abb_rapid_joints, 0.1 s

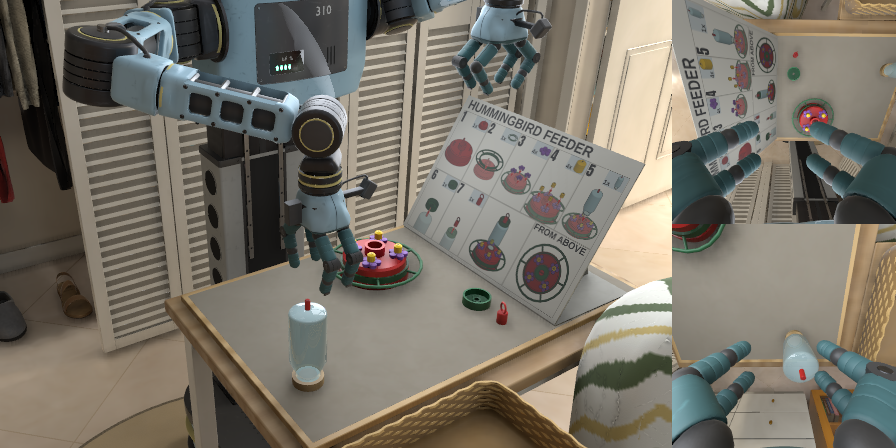R joints 96 46 -105 97 -87 78 -130, 494 -204 179, 0 1 -100, 100 0 0, 65, tips 19 -40 126, 19 41 126, -19 41 125, -19 -40 126. L joints 119 42 -98 101 -67 98 -31, 446 155 379, 0 0 -100, 0 -100 0, 45, tips 19 31 115, 19 -31 115, -19 -31 115, -19 31 115. Torso joints 729. Base. Camera 1225 -672 711, -73 50 -46, 55 83 1
T_ROB_R: MoveAbsJ [96.3,46.4,-105.4,97.4,-86.7,78.4,-129.9], vmax, fine, tool0;
T_ROB_R: g_MoveTo 64.8;
T_ROB_R: Set_thumb [18.6,-40.5,125.5];
T_ROB_R: Set_index [18.6,40.5,125.6];
T_ROB_R: Set_middle [-18.6,41.5,125.5];
T_ROB_R: Set_ring [-18.6,-40.5,125.6];
T_ROB_L: MoveAbsJ [119.4,42.1,-98.0,100.9,-66.5,97.5,-31.2], vmax, fine, tool0;
T_ROB_L: g_MoveTo 45.4;
T_ROB_L: Set_thumb [18.6,30.8,114.7];
T_ROB_L: Set_index [18.6,-30.8,114.7];
T_ROB_L: Set_middle [-18.6,-30.8,114.7];
T_ROB_L: Set_ring [-18.6,30.9,114.7];
Set_torso [729.0];
Set_base [0.0,0.0,0.0];

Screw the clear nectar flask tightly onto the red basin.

T_ROB_R: MoveAbsJ [94.0,46.6,-107.1,90.3,-87.5,75.5,-136.9], vmax, fine, tool0;
T_ROB_R: g_MoveTo 65.2;
T_ROB_R: Set_thumb [18.6,-40.6,125.5];
T_ROB_R: Set_index [18.6,40.9,125.3];
T_ROB_R: Set_middle [-18.6,41.8,125.9];
T_ROB_R: Set_ring [-18.6,-41.3,125.5];
T_ROB_L: MoveAbsJ [119.4,42.1,-97.9,100.8,-66.4,97.7,-31.2], vmax, fine, tool0;
T_ROB_L: g_MoveTo 45.6;
T_ROB_L: Set_thumb [18.5,31.5,115.1];
T_ROB_L: Set_index [18.6,-30.9,114.7];
T_ROB_L: Set_middle [-18.6,-30.9,114.7];
T_ROB_L: Set_ring [-18.6,31.0,114.6];
Set_torso [727.9];
